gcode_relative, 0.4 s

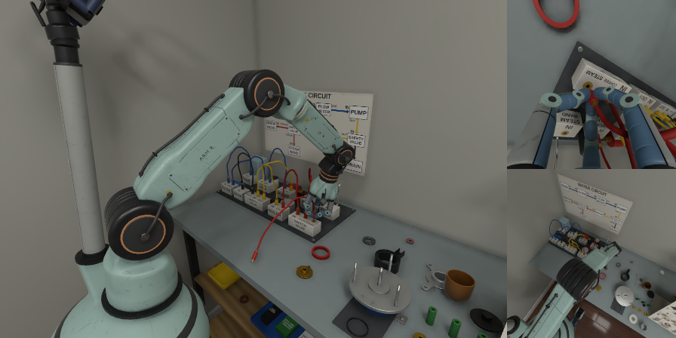R 536 -40 79, -6 26 -96, -2 96 26, 7, tips 0 -10 145, 11 6 146, -10 6 146. Base. Camera -153 -513 590, 61 70 -38, 74 -67 -5

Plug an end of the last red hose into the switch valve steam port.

G91 G1 X-1.4 Y-1.9 Z-5.3 A0.0 B0.0 C0.0 S14.7
